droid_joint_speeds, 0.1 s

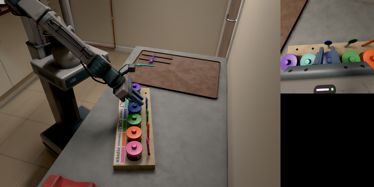R joints 58 43 52 109 6 18 -66, 628 -68 102, 50 41 -76, 63 -77 0, 20. Torso joints 504. Base. Camera 1032 -592 679, -47 61 -63, 80 60 -1

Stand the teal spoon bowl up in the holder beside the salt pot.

[-0.31, -0.22, -0.03, -0.08, -0.38, 0.89, -0.21, 0.82, 0.000, 0.000, 0.000, 0.00]
